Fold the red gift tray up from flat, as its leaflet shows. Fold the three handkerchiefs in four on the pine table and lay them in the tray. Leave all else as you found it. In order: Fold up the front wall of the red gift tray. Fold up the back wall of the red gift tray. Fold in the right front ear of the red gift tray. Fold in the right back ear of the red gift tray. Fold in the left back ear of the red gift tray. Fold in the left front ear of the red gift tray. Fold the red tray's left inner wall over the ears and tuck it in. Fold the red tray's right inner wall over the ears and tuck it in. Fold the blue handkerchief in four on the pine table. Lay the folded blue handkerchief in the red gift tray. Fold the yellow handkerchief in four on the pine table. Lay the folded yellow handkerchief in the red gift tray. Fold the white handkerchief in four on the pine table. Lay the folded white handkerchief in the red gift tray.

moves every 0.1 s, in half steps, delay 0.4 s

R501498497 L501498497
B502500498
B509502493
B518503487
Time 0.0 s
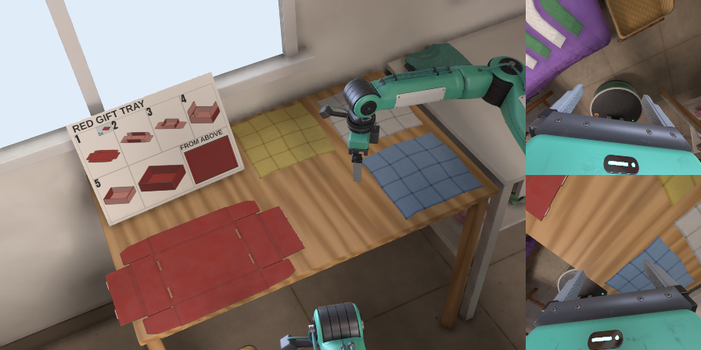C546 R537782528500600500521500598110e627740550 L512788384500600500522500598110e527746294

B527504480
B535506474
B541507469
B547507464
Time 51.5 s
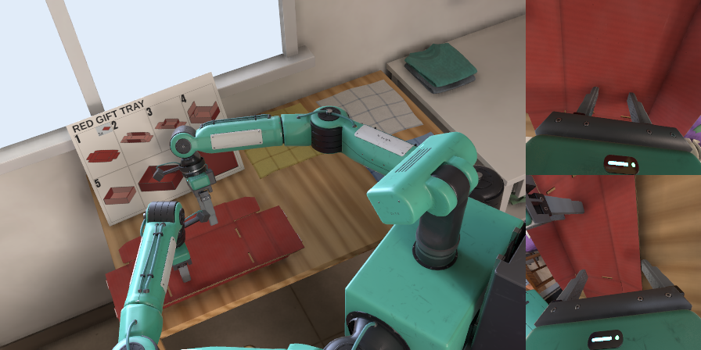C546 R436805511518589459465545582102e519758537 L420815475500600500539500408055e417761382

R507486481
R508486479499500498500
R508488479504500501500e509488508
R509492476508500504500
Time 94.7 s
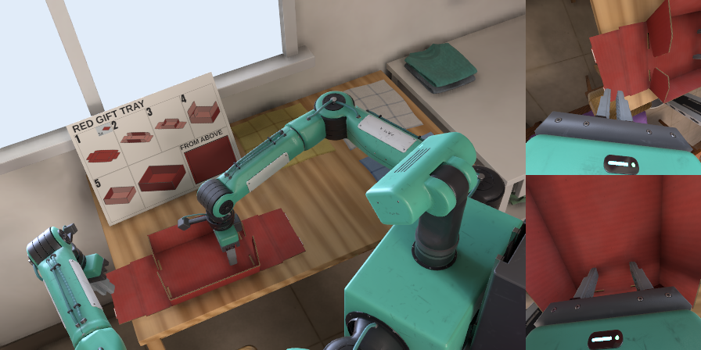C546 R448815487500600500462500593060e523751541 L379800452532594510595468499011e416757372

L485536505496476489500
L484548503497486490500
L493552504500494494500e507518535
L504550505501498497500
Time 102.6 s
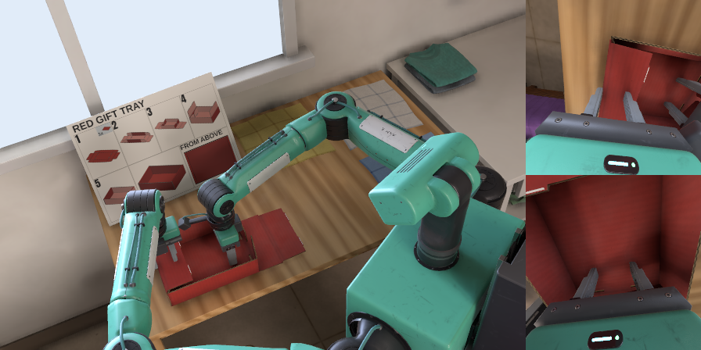C546 R448815487499600500462499593060e523751541 L412800471500600501593500537039e417751379

hold
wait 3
L495540497498500501510
L495530497
L502520499
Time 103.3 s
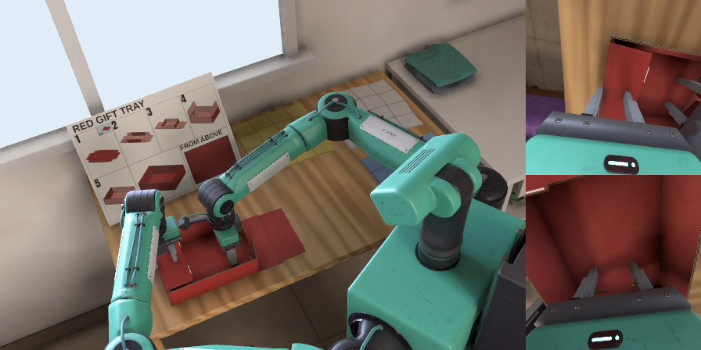C546 R448815487499600500462499593060e523751541 L412800471500600501593500537039e417751379

L504510501
R504516499
L503510501499500503492
R502514499
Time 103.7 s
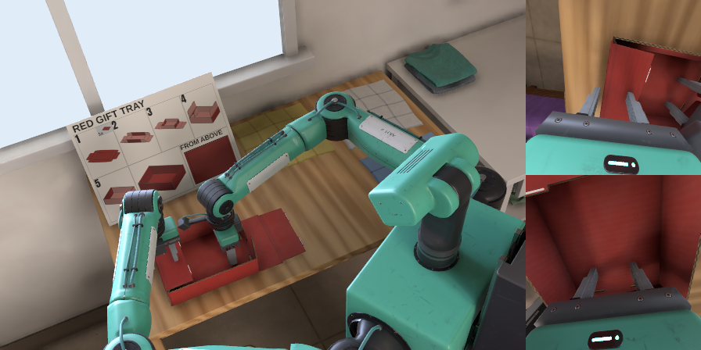C546 R448815487500600500462500593060e523751541 L411800471501600501593499537049e417752379

hold
hold
R504516501
hold
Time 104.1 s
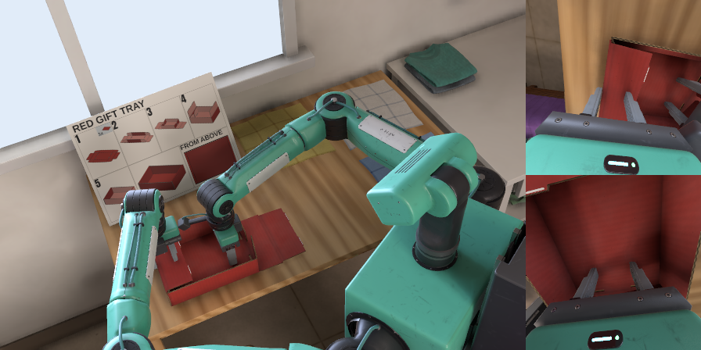C546 R448815487500600500462500593060e523751541 L412800471500600500593500537042e417751379

hold
R502498499
R504494501
R504480501 L499508498
R504464501500500500497
R504448499
R506438500
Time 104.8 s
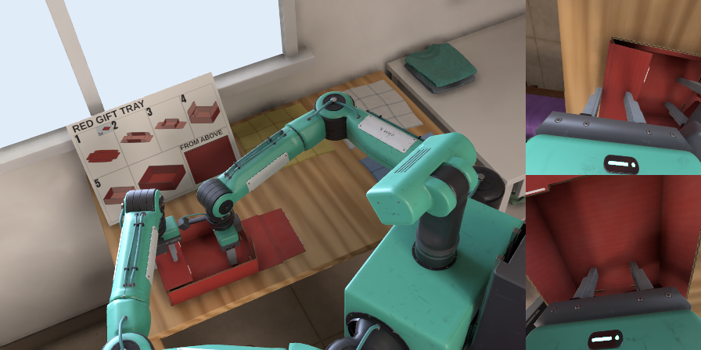C546 R448815487500600500462500593060e523751541 L412800471500600500593500537042e417751379

R511438503
R519444507e516468510
R536460514e528476521
R548480520e537490530
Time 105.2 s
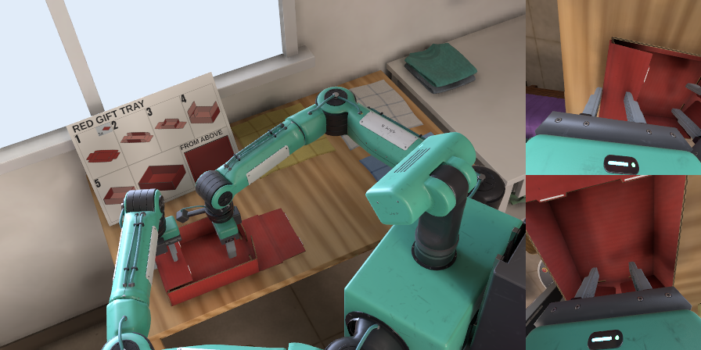C546 R449806487500600500462500593057e524748542 L412800471500600500593500537042e417751379

R548496520e537500530
R541504516e528504522
R524512509e514510512
R509518501e504514505
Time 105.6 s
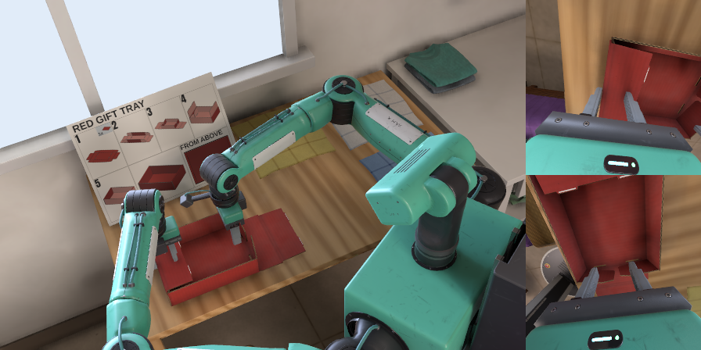C546 R455796489500600500462500593057e528741545 L412800471500600500593500537042e417751379

R502512499e501508502
R502504499
hold
hold
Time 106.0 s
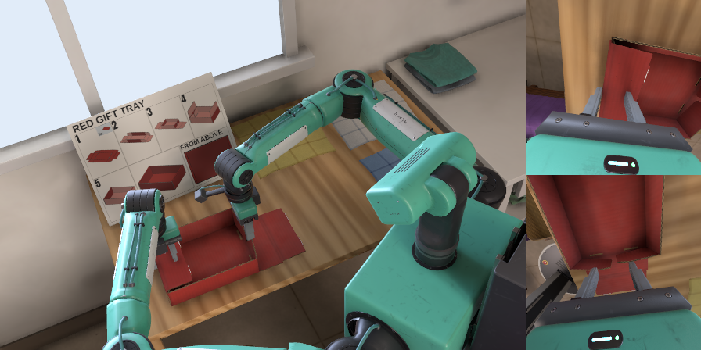C546 R462797492500600500462500593057e534741550 L412800471500600500593500537042e417751379

R502504499
R503510501
R505516503
R503516501
R502514499
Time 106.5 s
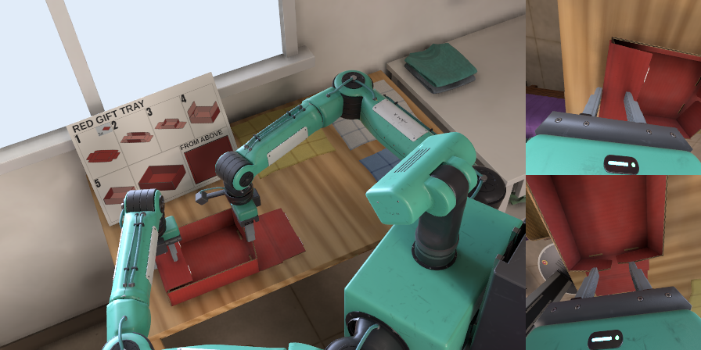C546 R462798492500600500462500593057e534742550 L412800471500600500593500537042e417751379

hold
R502512499
R502510499
hold
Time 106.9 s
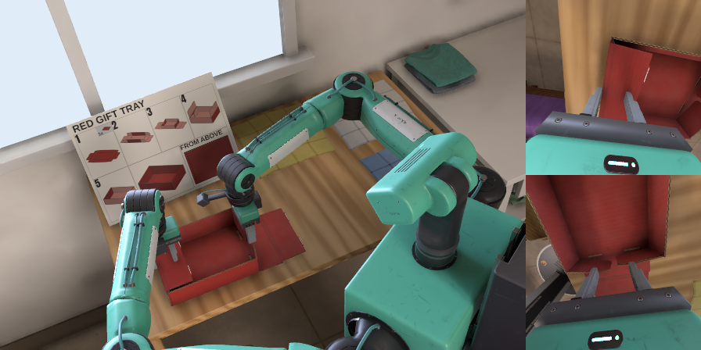C546 R462800493500600500462500593057e535743550 L412800471500600500593500537042e417751379

R502508499
hold
hold
R502510499
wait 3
L499504498
L499502498
L497496497
R502508499 L497488497500498500505
L495482497
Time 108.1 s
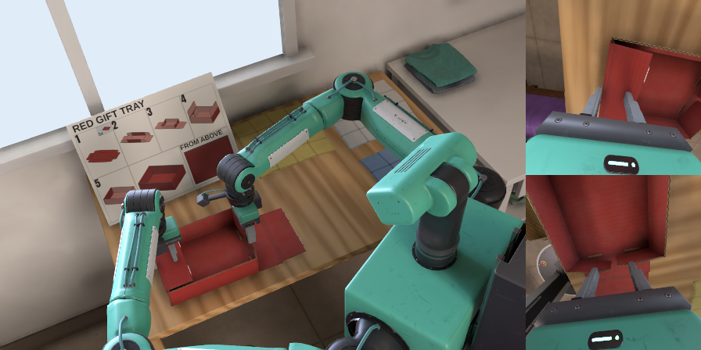C546 R462801493500600500462500593056e535743550 L412800471500600500593500537042e417751379

L495478497
L495478497
L497478497
L497480499
